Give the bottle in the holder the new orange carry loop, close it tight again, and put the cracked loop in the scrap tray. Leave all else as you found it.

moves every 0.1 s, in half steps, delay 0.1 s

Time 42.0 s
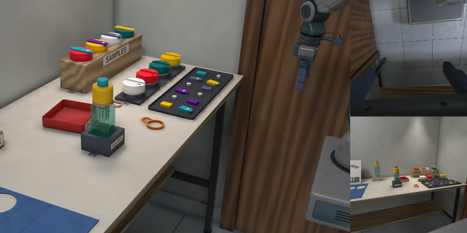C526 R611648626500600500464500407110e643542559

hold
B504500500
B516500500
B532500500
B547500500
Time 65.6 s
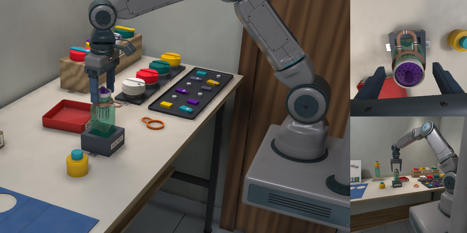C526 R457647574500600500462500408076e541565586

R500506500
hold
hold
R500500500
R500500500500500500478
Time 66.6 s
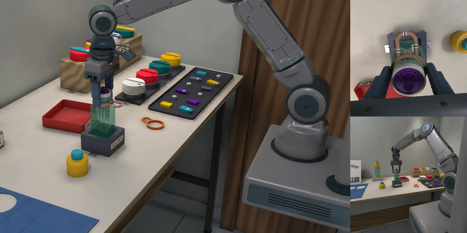C526 R457649573500600500462500408057e540566587

R500472500
R502456499
R502448499
R500446500
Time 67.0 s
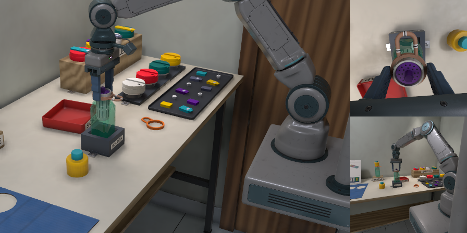C526 R457645573500600500462500408057e541565586

R500452500
R500470500
hold
hold
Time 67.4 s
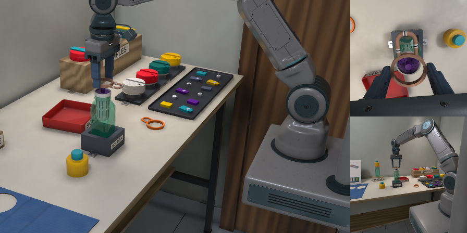C526 R457635573500600500462500408057e543563585

hold
hold
R489486513
R477478532
R458488559
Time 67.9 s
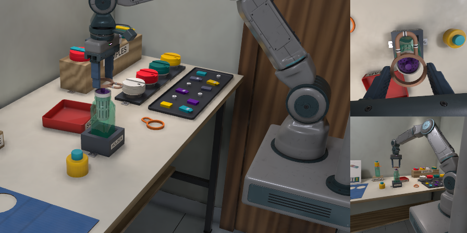C526 R456635574500600500462500408057e543563585

R445514581500502500500
R435538591500514500500
R435552591500526500500
R439562587501542502500
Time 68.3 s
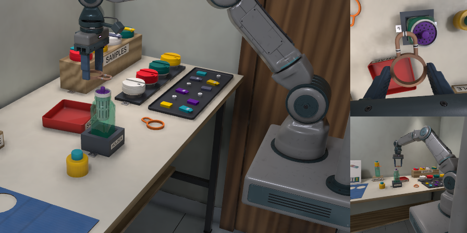C526 R447636588500600499459500409057e534572590

R442572583503552501500
R448582577503558501500
R452590568500560500500
R461596556500558500500
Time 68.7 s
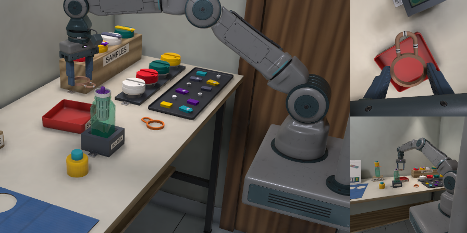C526 R435650605500600500432500427057e522588594

R468598544500554500500
R481586527501542502500
R490566515501528502500
R499534505500514500500
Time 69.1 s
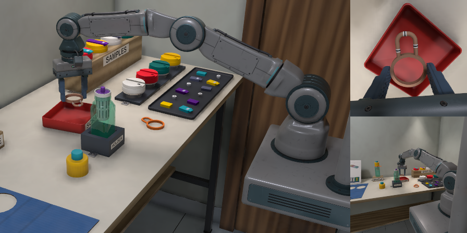C526 R429669614500600500410500457057e515605596

hold
R500500500
hold
hold
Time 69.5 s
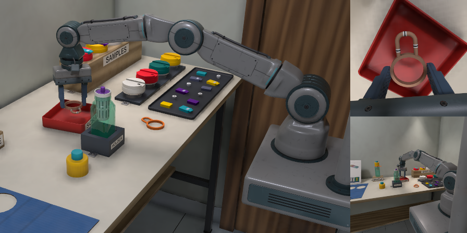C526 R429673615500600500407500462057e514607597

R500520500
R500538500e501510509
R500548500e502514511
R500540500
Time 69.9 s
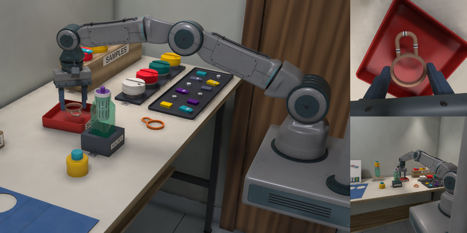C526 R429677615500600500407500462057e514608597

R502532499
R500524500
R500514500
hold
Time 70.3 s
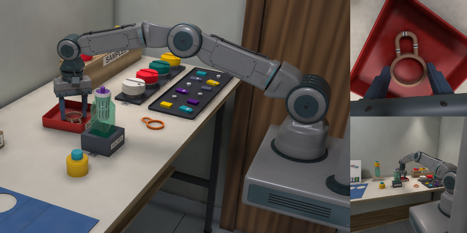C526 R429684615500600500407500462057e513610598

hold
R500502500500500500519
hold
hold
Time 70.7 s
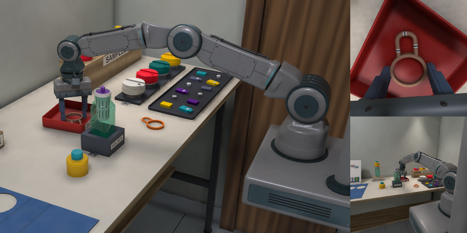C526 R428684615500600500407500462059e513611598

hold
R500500500
R500490500
R500476500
R500456500
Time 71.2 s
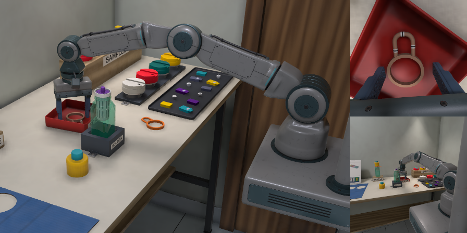C526 R429684615501600500407501462076e513610598

R504442500500498500500
R525440499500494500500
R552444497500488500500
R581458496500482500500
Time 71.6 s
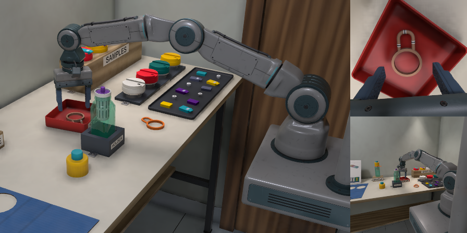C526 R430674615500600500408500461076e516604598

R601470494500478500500
R613484494500474500500
R615490495500474500500
R615498495500474500500e582420512
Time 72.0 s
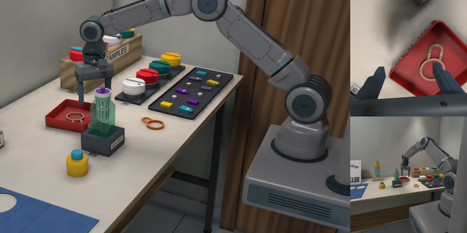C526 R448668614500600500415500448076e531580601

R614502493499474498500
R614506493499472498500
R613510494499474498500
R610516494499476498500
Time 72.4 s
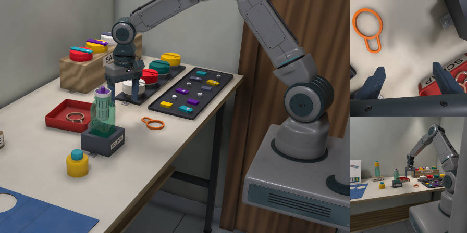C526 R471668612499600500426500433076e547565602

R602522496499480498500
R577526497500484500500
R551526496500488500500
R524518497
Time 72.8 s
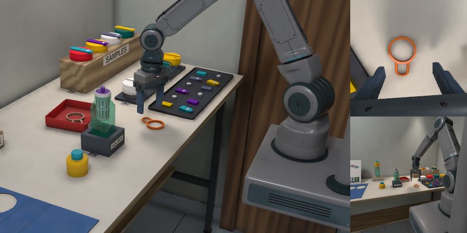C526 R491672611499600500436500423076e558558601

hold
hold
hold
R503518498
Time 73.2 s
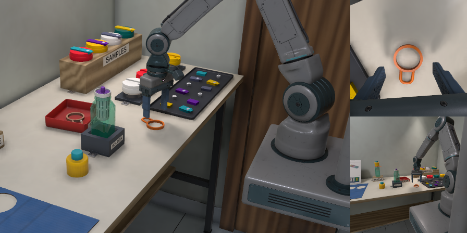C526 R494674611500600500439500421076e559557601

R506534499
R506546499
R502542499
R500536500
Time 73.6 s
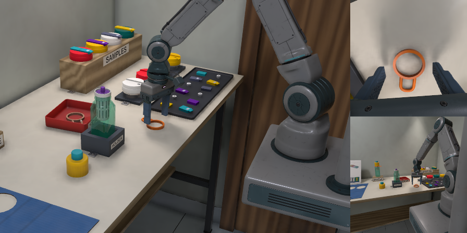C526 R494681611500600500439500421076e557559602

R500526500
R500514500
hold
hold
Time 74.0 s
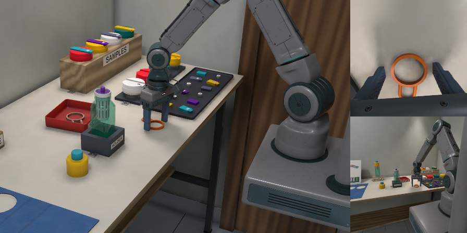C526 R494685611500600500439500421076e553562603

hold
R500500500500500500477
hold
hold
hold
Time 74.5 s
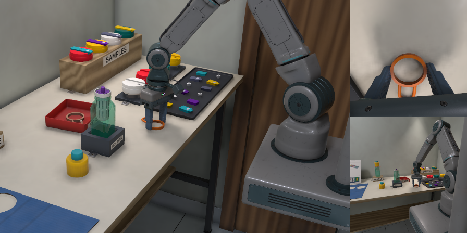C526 R494685611500600500439500421057e553562603

R500494500
R501482497
R498462497500498500500e521486497
R494442494500494500500
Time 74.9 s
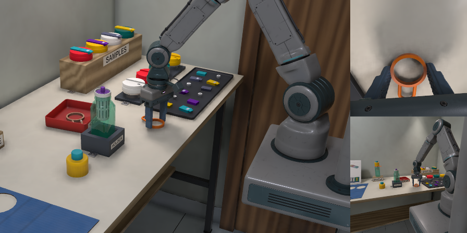C526 R494683610500600500439500421057e554561603

R487422489500490500500
R477408476500486500500
R468402465500484500500
R460406459500482500500
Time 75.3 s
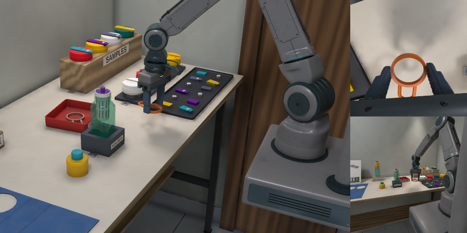C526 R491667607500600500445500417057e560556600

R454412453500482500500
R448418447499480498500
R443422443499480498500
R442428441500480500500
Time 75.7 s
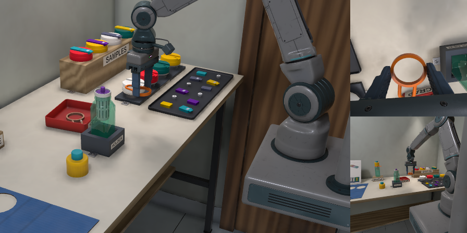C526 R482649597500600500456500410057e562554594

R439434439500480500500
R437438435500482500500
R433446433500482500500
R433454430500484500500e445530488
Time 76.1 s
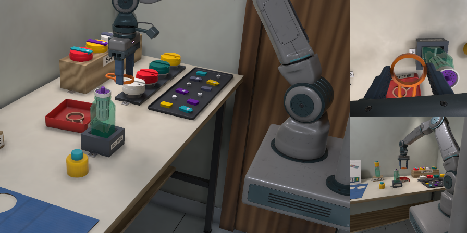C526 R469636585501600500468500405057e555556591

R440474438498486501500e446534490
R452500454498490501500e455530491
R471522471501492502500e468522493
R487532486501496502500e483512498
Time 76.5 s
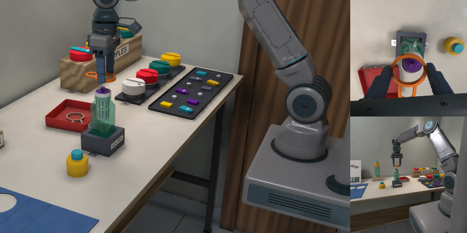C526 R458632574500600500477500403057e545563589

R498530497
hold
R501504502
hold
